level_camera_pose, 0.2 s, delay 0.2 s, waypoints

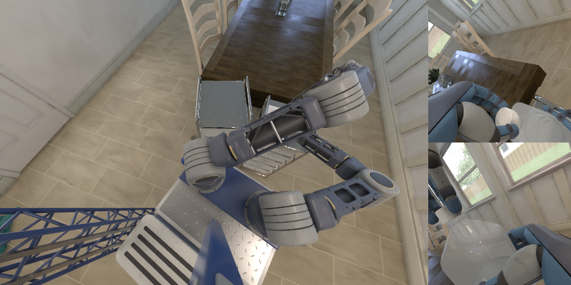R 555 650 498, 20 19 96, 98 0 -21, 70, tips 13 -4 105, 18 80 106, 3 76 106, -11 76 103. L 559 555 514, 0 100 -1, -58 -1 -82, 22, tips 13 -22 104, 18 -57 105, 3 -57 105, -10 -50 102. Camera 1521, 0 91 42, 100 0 0
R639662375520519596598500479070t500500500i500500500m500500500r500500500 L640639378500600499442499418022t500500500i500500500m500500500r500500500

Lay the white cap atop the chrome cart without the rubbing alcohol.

R639663374521520596598500478056t499512502i500494501m500495500r501497500 L640638379500600500497500400008t503468486i499519493m501513495r500499500
